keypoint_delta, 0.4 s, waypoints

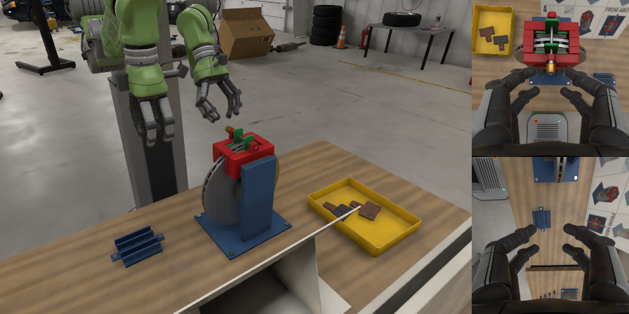R -176 291 585, 0 100 0, 56 0 -83, 40, tips 18 -28 146, 18 28 147, -18 28 147, -18 -28 146. L -34 323 766, 30 84 -44, -83 0 -56, 43, tips 18 29 147, 18 -30 147, -18 -25 147, -18 25 147. Base. Camera 640, 0 51 86, 100 0 0

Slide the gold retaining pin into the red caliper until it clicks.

R499500501498499502504499496t500501499i500500500m500500500r500500500 L492448525485501490513501509t500508500i500492499m500488500r500513500 B500500500
